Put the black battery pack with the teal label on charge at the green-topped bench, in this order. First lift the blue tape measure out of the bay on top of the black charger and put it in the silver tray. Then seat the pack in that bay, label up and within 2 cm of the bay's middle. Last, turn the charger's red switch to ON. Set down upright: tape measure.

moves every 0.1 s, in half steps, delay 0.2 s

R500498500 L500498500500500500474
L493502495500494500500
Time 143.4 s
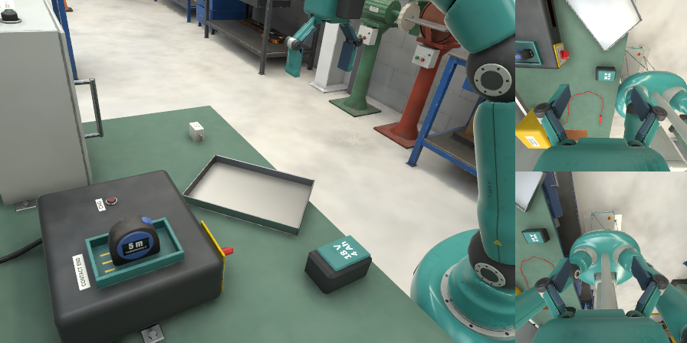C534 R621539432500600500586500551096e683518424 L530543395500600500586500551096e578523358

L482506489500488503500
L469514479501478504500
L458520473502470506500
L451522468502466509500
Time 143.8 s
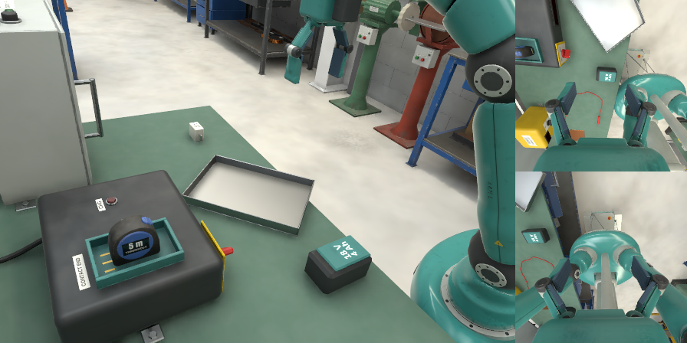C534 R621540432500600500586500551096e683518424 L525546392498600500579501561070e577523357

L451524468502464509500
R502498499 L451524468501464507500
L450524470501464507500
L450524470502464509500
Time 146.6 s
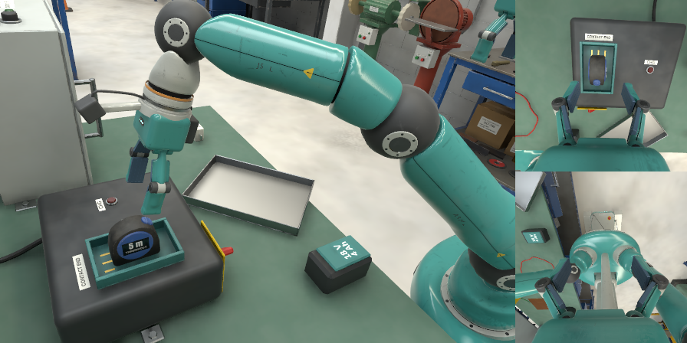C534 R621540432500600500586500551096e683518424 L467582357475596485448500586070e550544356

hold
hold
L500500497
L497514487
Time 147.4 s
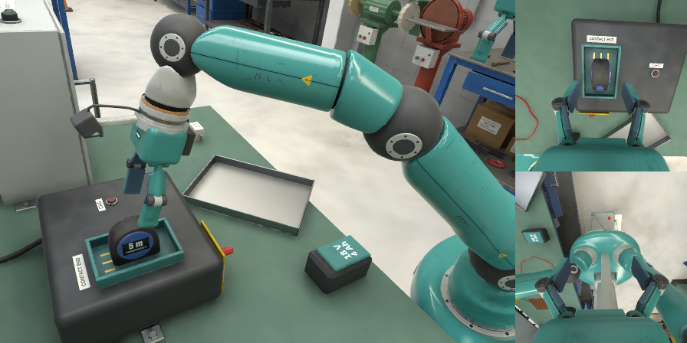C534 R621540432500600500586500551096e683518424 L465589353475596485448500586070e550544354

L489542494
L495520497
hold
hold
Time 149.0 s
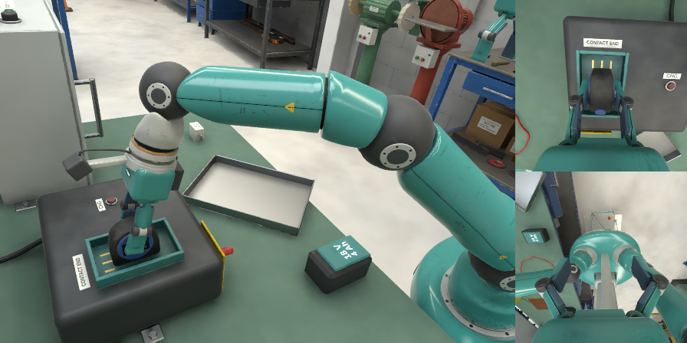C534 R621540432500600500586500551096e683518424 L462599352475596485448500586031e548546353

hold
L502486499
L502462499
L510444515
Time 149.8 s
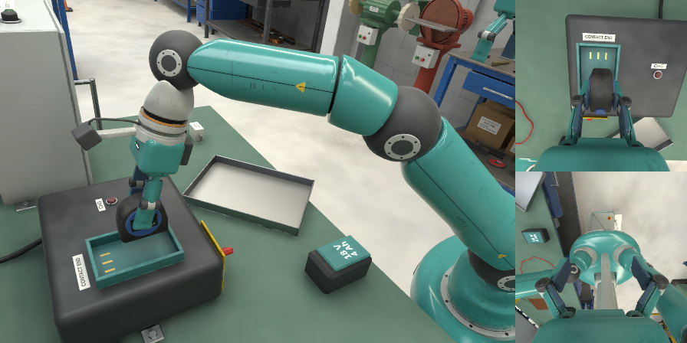C534 R621540432500600500586500551096e683518423 L468588360475596485448500586031e553541355

L565518587500502500500
L566518588
L565518589
L565518589
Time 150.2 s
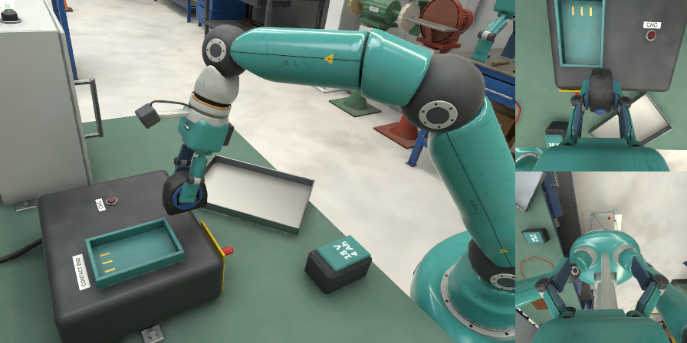C534 R621540432500600500586500551096e683518424 L482592379474595484449500586031e562532358

L565518587
L565518587
L566520588
L564524588
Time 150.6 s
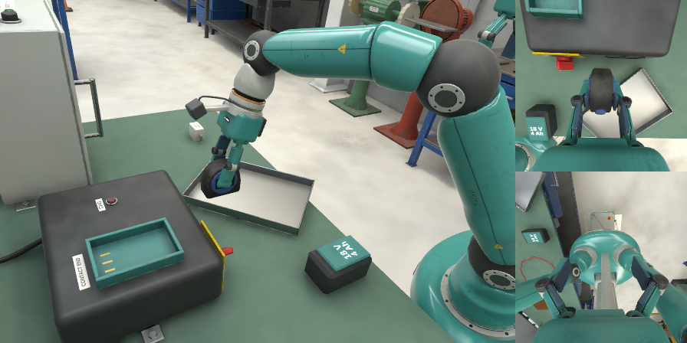C534 R621540432500600500586500551096e683518423 L496597398474595485449500586031e566529362

L562528586
L557538583
L552552577
L537558558
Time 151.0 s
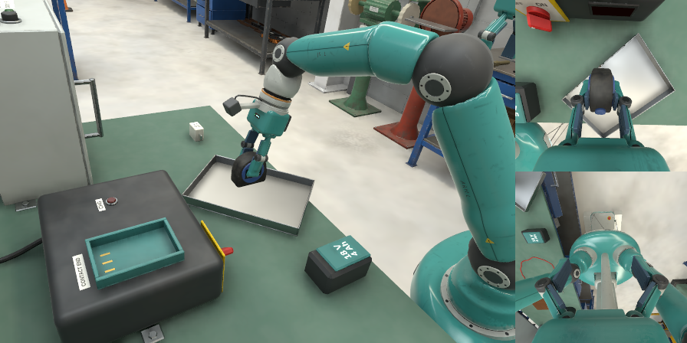C534 R621540432500600500586500551096e683518424 L509604416474595485449500586031e567530371

L516554531
L502536509
L499516498
hold
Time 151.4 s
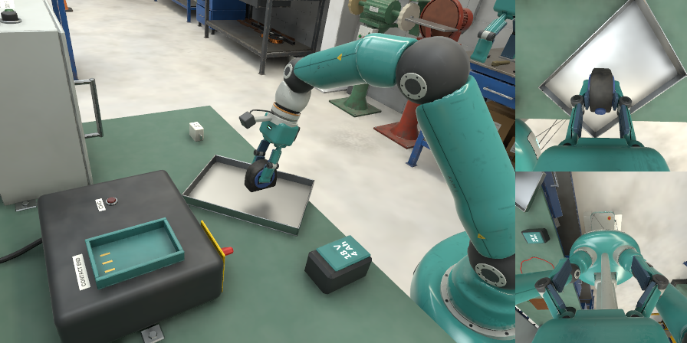C534 R621540432500600500586500551096e683518423 L513615425475596485449500586031e565533377

L502494499
hold
hold
L502510499
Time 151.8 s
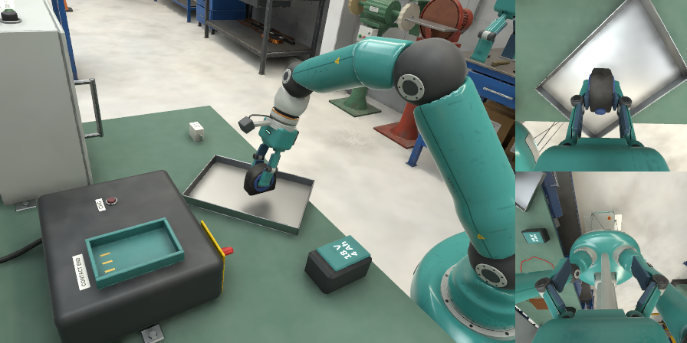C534 R621540432500600500586500551096e683518424 L513616425475596485449500586031e565534377

L500526500
L500530500
L502522499
L502516499
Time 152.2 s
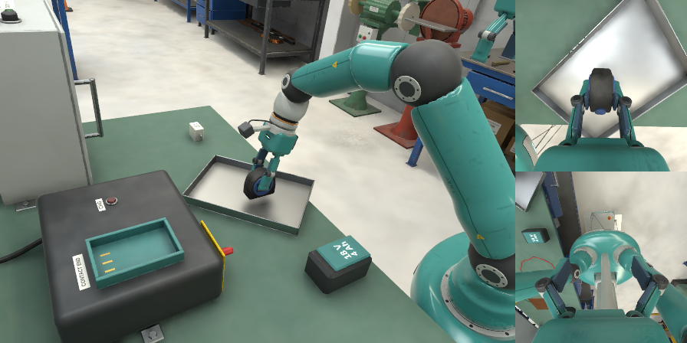C534 R621540432500600500586500551096e683518424 L513621425475596485449500586031e563535378

L502512499
L502506499
hold
hold
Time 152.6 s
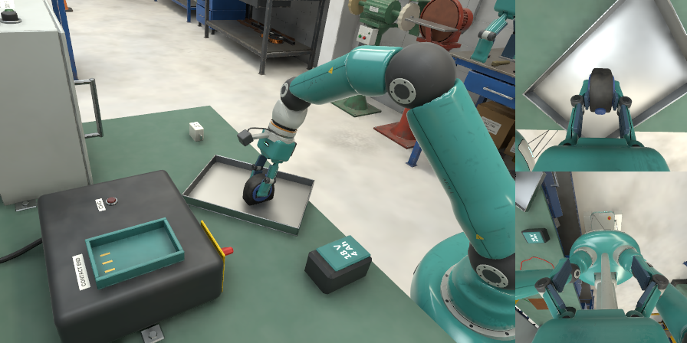C534 R621540432500600500586500551096e683517424 L513624425474596485449500586031e563536379

L502502499500500500540
L502500499500500500540
L502500499500500500540
L502492499500500500540
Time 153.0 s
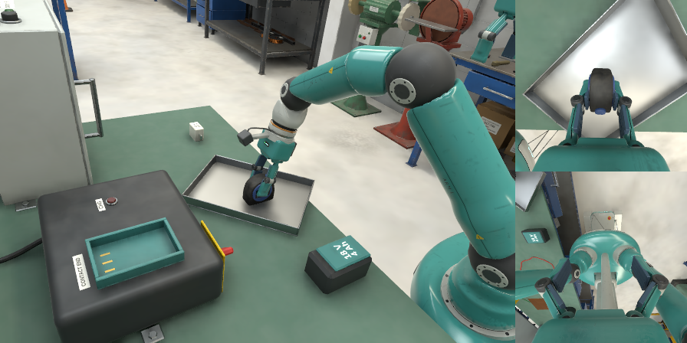C534 R621540432500600500586500551096e683518424 L513624425475596485449500586034e563536379

L505470503500500500540
L511446504500500500536
L523424496502500499500
L535414485
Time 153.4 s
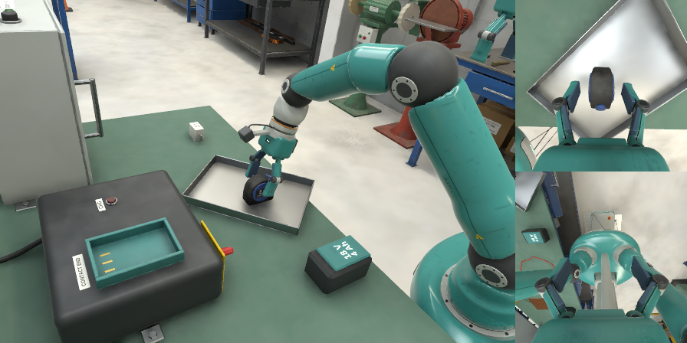C534 R621540432500600500586500551096e683518424 L514618425475596485449500586083e564534378

L549430459502500496500
L561456433502502496500
L564478415502500496500
L565490411503500495500
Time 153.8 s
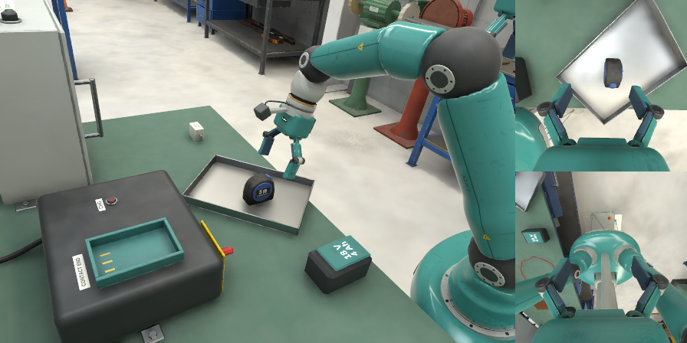C534 R621540432500600500586500551096e683518424 L524604417476596487450500586092e573526366

L565498411502500493500
L564500409500500494500
L563500411502498496500
L563500411502498496500
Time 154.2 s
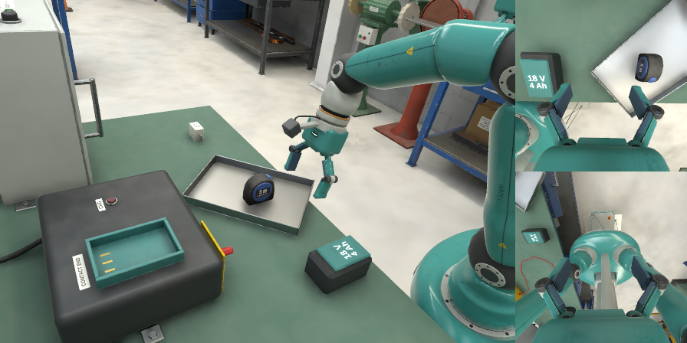C534 R621540432500600500586500551096e683518424 L538603398479597489450499587092e585520348

L563506411500500494500
L558512415500500494500
L541520435500500494500
L524524458
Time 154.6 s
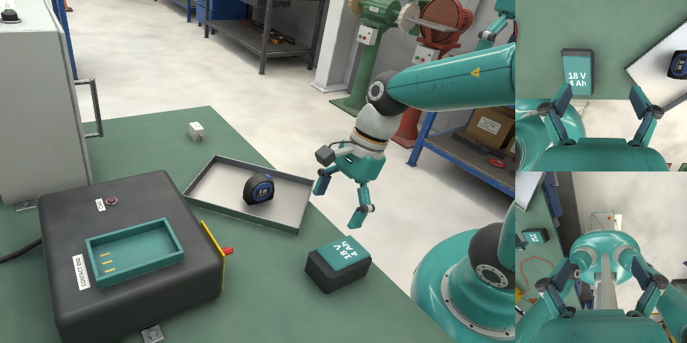C534 R621540432500600500586500551096e683518424 L551605379482598490450499586092e600520331

L511516479
hold
hold
L500498500
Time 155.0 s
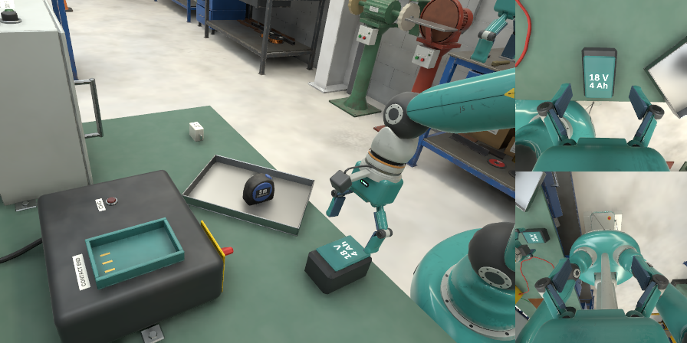C534 R621540432500600500586500551096e683518424 L554609374483598490450500586092e604520329

hold
hold
hold
L499500498
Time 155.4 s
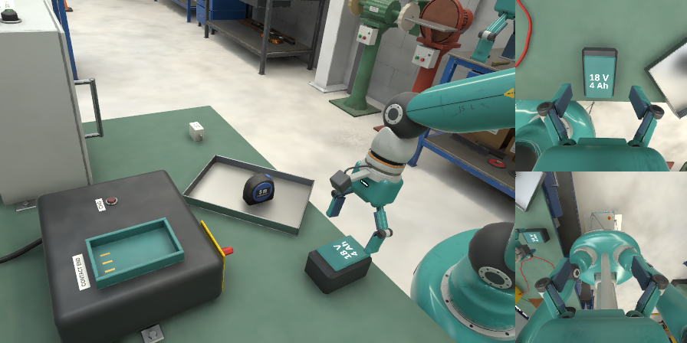C534 R621540432500600500586500551096e683518424 L554609374484598490450500586092e604520329

hold
hold
hold
L502516496
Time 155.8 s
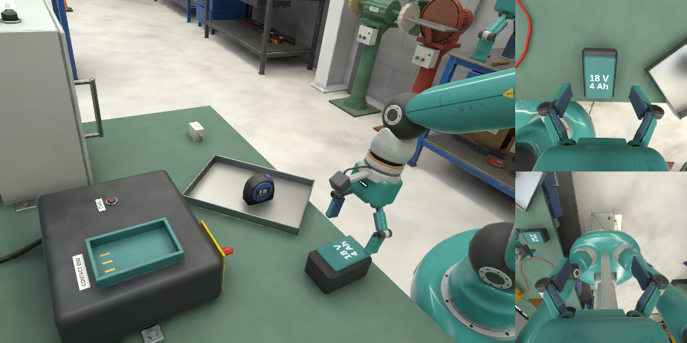C534 R621540432500600500586500551096e683518424 L554609374484598490450500586092e604520329

L502538493500498500500
L496558490
L492568491
L492558494
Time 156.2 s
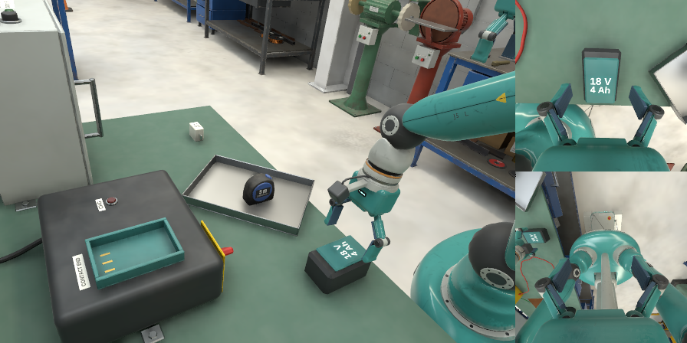C534 R622540432500600500586500551096e683518424 L554617372484598490449500586092e601519332

L495540497
L497518497
hold
hold
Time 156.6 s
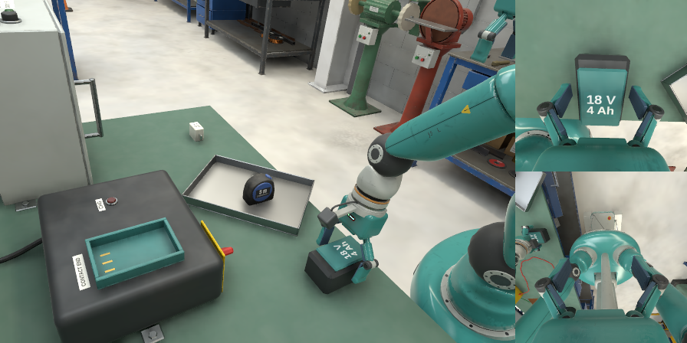C534 R621540432500600500586500551096e683517424 L552626372484598490449501586092e595519338

hold
hold
L500498500500500500463
hold
hold
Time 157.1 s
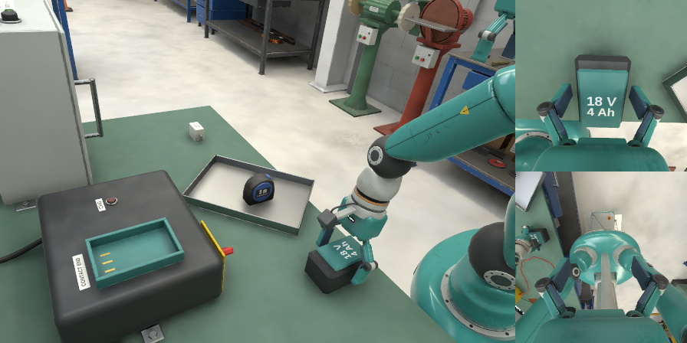C534 R621540432500600500586500551096e683518424 L552626371484598490449500586092e595519338

hold
hold
hold
L502486499
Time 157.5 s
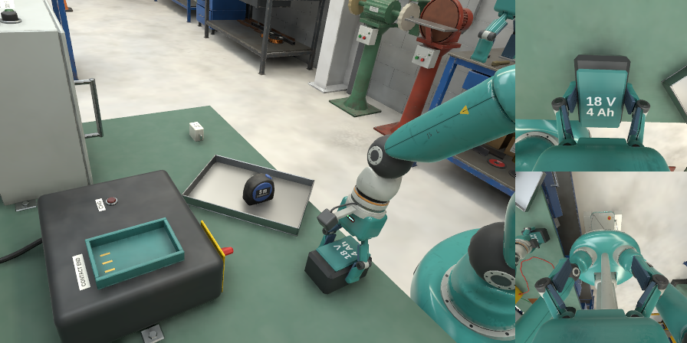C534 R621540432500600500586500551096e683518424 L552626372484598490449500586070e595519338

L502466499
L497436500501500502500
L500406500
L500390500
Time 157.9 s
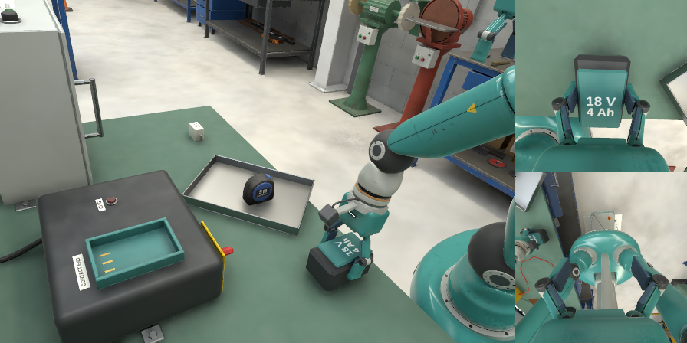C534 R621540432500600500586500551096e683518424 L552620371484598490449500586070e600519334

L494388500
L476398494
L450412488
L423438482
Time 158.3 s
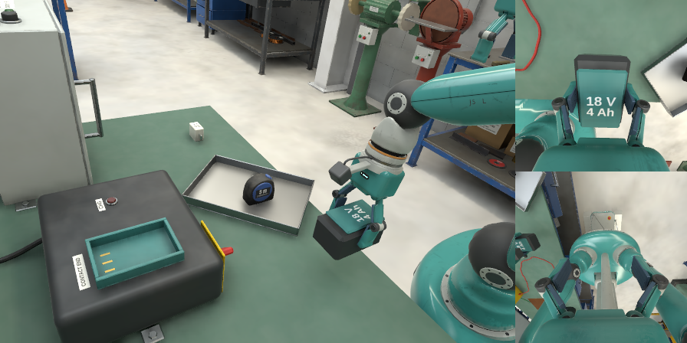C534 R621540432500600500586500551096e683518424 L550598371483598491449500586070e607520326

L406466481
L397486479
L394494476
L394494476
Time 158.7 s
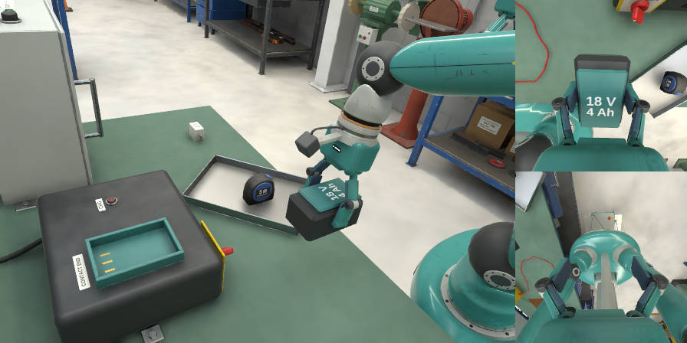C534 R621540432500600500586500551096e683517424 L532590367484598491449500586070e601518335

L395494477
L395496477
L395496477
L395494477
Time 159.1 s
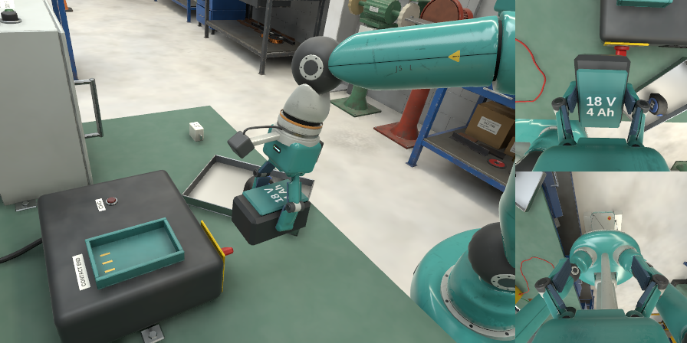C534 R621540432500600500586500551096e683517424 L509590362484598491449500586070e585521343

L395494477
L395494477
L394496476
L404496478
